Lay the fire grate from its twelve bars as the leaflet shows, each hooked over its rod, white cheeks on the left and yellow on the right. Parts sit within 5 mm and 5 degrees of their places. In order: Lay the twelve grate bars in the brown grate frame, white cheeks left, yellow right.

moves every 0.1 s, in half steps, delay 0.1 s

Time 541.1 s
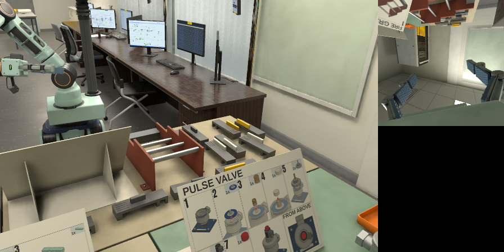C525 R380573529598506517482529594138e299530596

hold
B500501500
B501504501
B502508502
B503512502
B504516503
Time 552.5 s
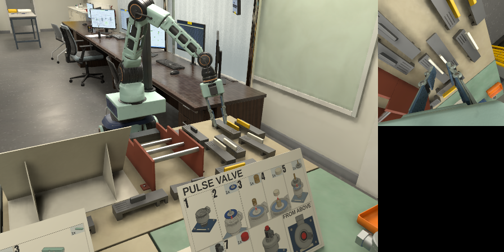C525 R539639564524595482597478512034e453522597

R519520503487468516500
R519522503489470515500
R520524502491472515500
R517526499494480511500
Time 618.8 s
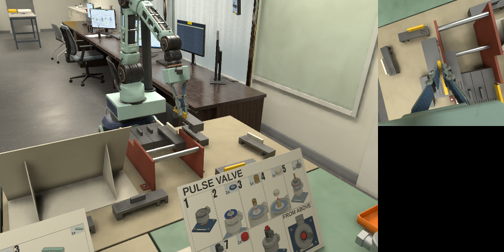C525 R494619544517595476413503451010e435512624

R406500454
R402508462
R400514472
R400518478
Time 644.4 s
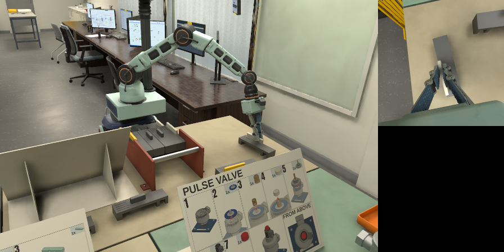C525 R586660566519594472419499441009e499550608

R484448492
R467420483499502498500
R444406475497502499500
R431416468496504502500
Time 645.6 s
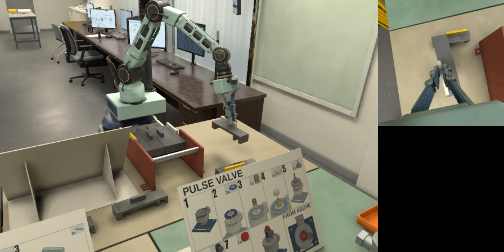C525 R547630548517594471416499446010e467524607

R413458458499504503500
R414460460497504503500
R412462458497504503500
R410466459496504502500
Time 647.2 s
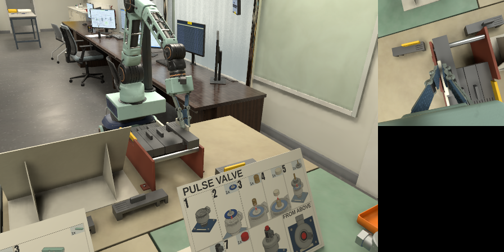C525 R498624524514594470413498451010e444516609

hold
R500490504
hold
hold
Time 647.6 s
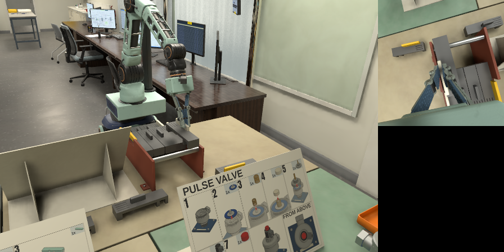C525 R499624524514594470413497451010e444516610

hold
R504504505498502501500
R511516506
R512524508499502503500
R509520505
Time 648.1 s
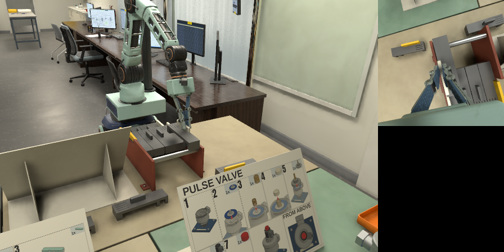C525 R500627525513594469412497452010e446516609

R502516506
R502510504
R502502504
hold
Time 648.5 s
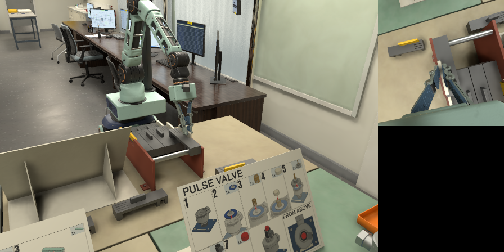C525 R501632525513594469412496453010e448517606

hold
R502500504500500500524
hold
hold
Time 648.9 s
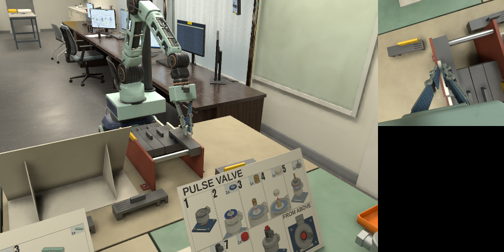C525 R501632525513594469412496453013e449518606

hold
hold
hold
R500492500
R502472499502498499500
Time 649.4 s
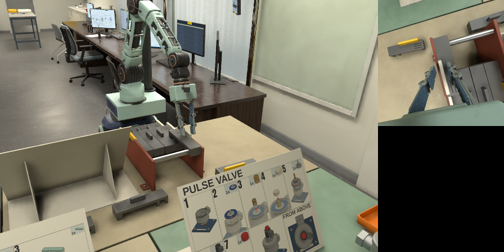C525 R501633525513594469412496453034e449518606

R507458497503492501500
R519458492503482503500
R530470488504474505500
R536486483504468505500
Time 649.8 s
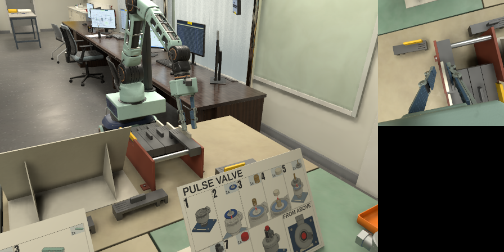C525 R503625525514595471415496447034e447517607

R538500482504466505500
R540506481504464505500
R538512482506462504500
R538516482505462502500
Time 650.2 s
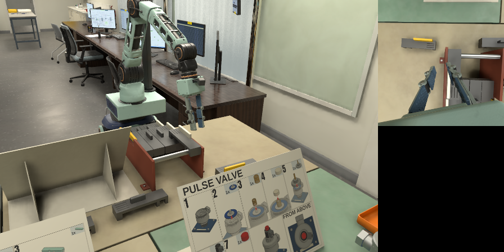C525 R512624521516596479432496427034e450520599

R537516480503464501500
R538518482503464501500
R538520482504464498500
R539520480504464498500
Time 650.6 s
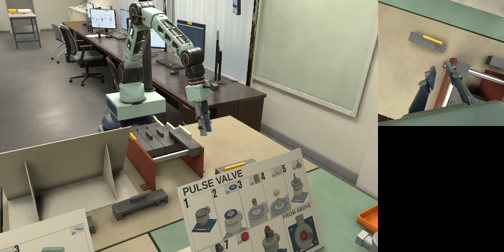C525 R520628517519597488456498410034e454527588

R537520480501462497500
R539520484501462497500
R538520482501464497500
R540522481502464495500
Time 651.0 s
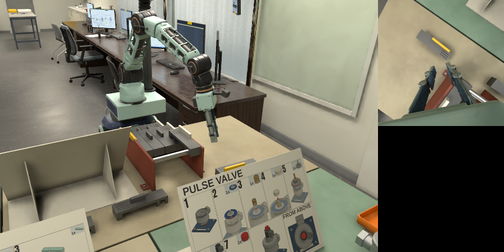C525 R528632513523597497483500401034e457535578

R538524482502464495500
R540524481501464493500
R540526481501464491500
R540528481499464492500
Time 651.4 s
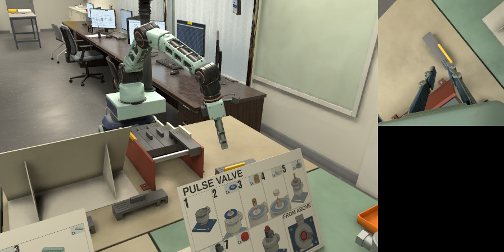C525 R537637509526597505511503401034e461547568

R541532483499466492500
R542538487499466492500
R537542491500474494500
R527540498500486496500
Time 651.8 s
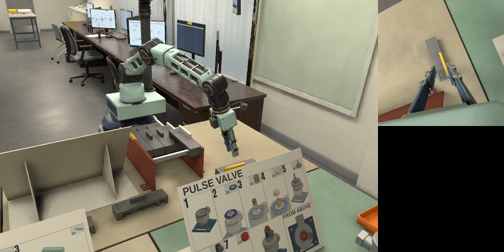C525 R546645505528595513538502408034e467563560

R515526500498494496500
R504510500
hold
R500500500
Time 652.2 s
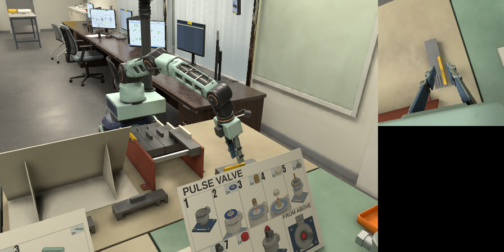C525 R550651505529594515545501411034e470570558

hold
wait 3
R501502497
hold
R500500500
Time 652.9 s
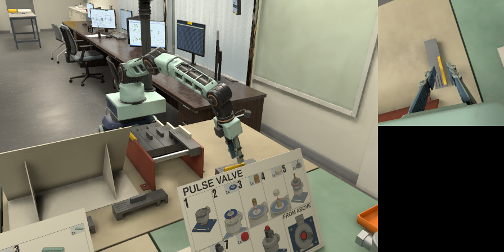C525 R550651505530594515544500410034e470570558

hold
R501502502
R506516504
R512528508501500502500
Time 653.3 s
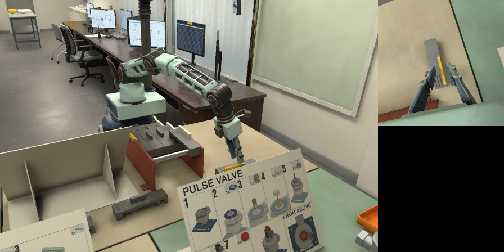C525 R550651505530594515544500410034e470570558

R514536507
R514538507
R508528503
R505514502
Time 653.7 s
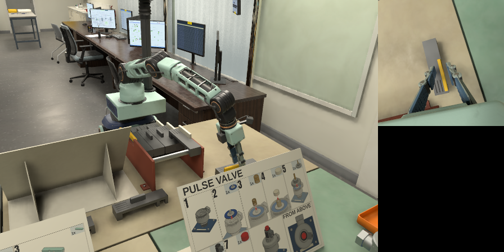C525 R553658507529595515544501410034e473574558

hold
hold
R500500500
hold
R500500500500502500466
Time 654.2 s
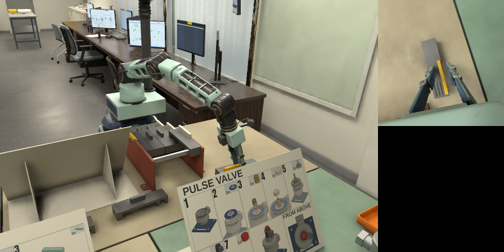C525 R553660507529595515544501410034e473575558

hold
R500500500500500500500
hold
hold
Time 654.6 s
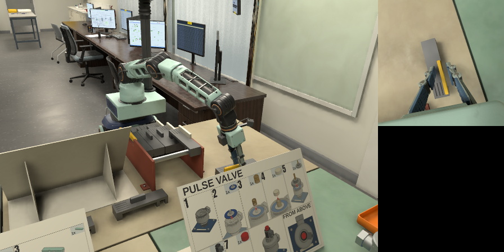C525 R553660507529595515544501410031e473574558

hold
hold
hold
R500496500
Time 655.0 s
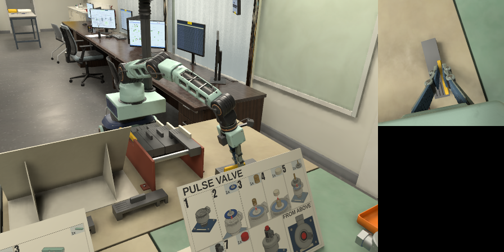C525 R553660507529595515544501410010e473574558

R500480500500502500500
R496456502500504500500
R489420505499514498500
R479392511501524497500
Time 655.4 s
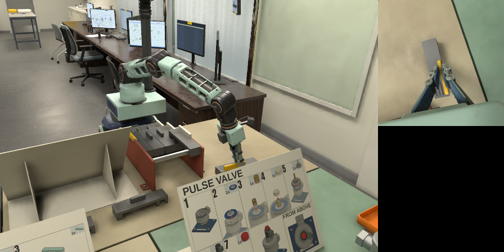C525 R553656507529595514541501409010e473572559

R469380513502530499500
R465390514503532501500
R464404513502534499500
R459412510504536498500
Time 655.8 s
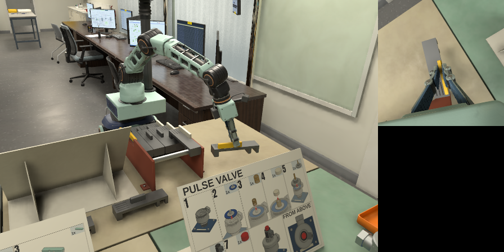C525 R547634510532595506518500402010e464551566

R451418507504536500500
R443424504503534501500
R434434501502536499500
R426444498502536499500
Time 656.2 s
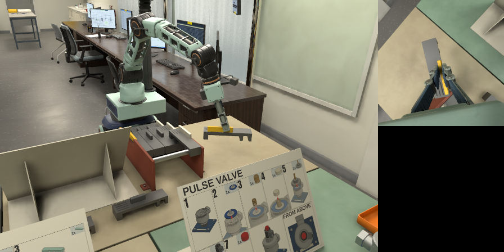C525 R536619511533595497490501401010e456536576

R416460496504534498500
R413470493504534498500
R406482493503534501500
R404488494503536501500
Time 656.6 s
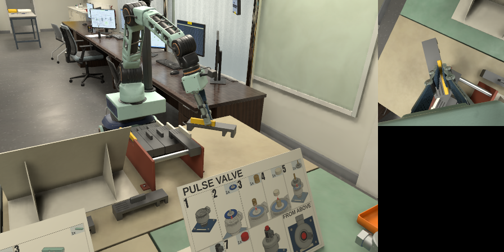C525 R518613509532594489463502407010e447526586

R402494493502536499500
R399498492502536499500
R397502492504534498500
R397504492502536499500
